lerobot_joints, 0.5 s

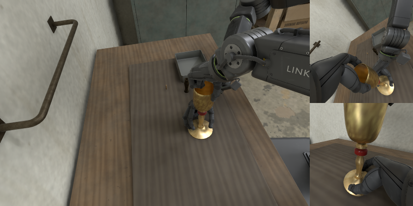R joints 67 28 -98 90 -154 26 -81, 549 47 767, -3 59 -80, 98 18 10, 48, tips 22 9 105, 20 66 105, 8 75 104, -8 35 50, -18 34 45. L joints 110 33 -117 98 99 -37 9, 548 51 930, 0 1 -100, -60 80 1, 48, tips 11 -9 104, 20 -70 105, 5 -71 105, -9 -35 48, -18 -35 43. Torso joints 646. Camera 625 433 1316, 11 -66 -74, -99 -5 -10
{"right_j1.pos": 67.5, "right_j2.pos": 27.6, "right_j3.pos": -98.4, "right_j4.pos": 90.1, "right_j5.pos": -153.6, "right_j6.pos": 25.9, "right_j7.pos": -81.2, "right_grip.pos": 60, "right_thumb_x.pos": 21.6, "right_thumb_y.pos": 9.3, "right_thumb_z.pos": 104.6, "right_index_x.pos": 19.9, "right_index_y.pos": 65.9, "right_index_z.pos": 105.2, "right_middle_x.pos": 8.4, "right_middle_y.pos": 74.7, "right_middle_z.pos": 104.0, "right_ring_x.pos": -8.4, "right_ring_y.pos": 34.7, "right_ring_z.pos": 50.4, "right_little_x.pos": -18.1, "right_little_y.pos": 33.8, "right_little_z.pos": 45.3, "left_j1.pos": 110.1, "left_j2.pos": 33.4, "left_j3.pos": -117.1, "left_j4.pos": 98.1, "left_j5.pos": 99.2, "left_j6.pos": -36.6, "left_j7.pos": 8.7, "left_grip.pos": 60, "left_thumb_x.pos": 11.4, "left_thumb_y.pos": -9.5, "left_thumb_z.pos": 104.4, "left_index_x.pos": 19.9, "left_index_y.pos": -70.1, "left_index_z.pos": 105.4, "left_middle_x.pos": 4.6, "left_middle_y.pos": -70.8, "left_middle_z.pos": 104.9, "left_ring_x.pos": -8.7, "left_ring_y.pos": -34.9, "left_ring_z.pos": 48.2, "left_little_x.pos": -18.0, "left_little_y.pos": -35.0, "left_little_z.pos": 43.3, "t1.pos": 646.4}

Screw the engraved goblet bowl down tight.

{"right_j1.pos": 66.9, "right_j2.pos": 26.8, "right_j3.pos": -99.0, "right_j4.pos": 88.7, "right_j5.pos": -153.4, "right_j6.pos": 25.7, "right_j7.pos": -81.4, "right_grip.pos": 41, "right_thumb_x.pos": 12.6, "right_thumb_y.pos": 15.7, "right_thumb_z.pos": 104.4, "right_index_x.pos": 20.0, "right_index_y.pos": 66.8, "right_index_z.pos": 105.4, "right_middle_x.pos": 5.4, "right_middle_y.pos": 68.1, "right_middle_z.pos": 104.9, "right_ring_x.pos": -8.7, "right_ring_y.pos": 36.1, "right_ring_z.pos": 47.9, "right_little_x.pos": -18.2, "right_little_y.pos": 35.1, "right_little_z.pos": 43.0, "left_j1.pos": 93.0, "left_j2.pos": 25.9, "left_j3.pos": -95.2, "left_j4.pos": 69.6, "left_j5.pos": 128.4, "left_j6.pos": -72.5, "left_j7.pos": -70.7, "left_grip.pos": 43, "left_thumb_x.pos": 12.1, "left_thumb_y.pos": -12.0, "left_thumb_z.pos": 104.6, "left_index_x.pos": 20.1, "left_index_y.pos": -68.8, "left_index_z.pos": 105.4, "left_middle_x.pos": 4.4, "left_middle_y.pos": -69.1, "left_middle_z.pos": 104.9, "left_ring_x.pos": -8.5, "left_ring_y.pos": -34.7, "left_ring_z.pos": 47.5, "left_little_x.pos": -17.7, "left_little_y.pos": -35.1, "left_little_z.pos": 43.1, "t1.pos": 645.8}
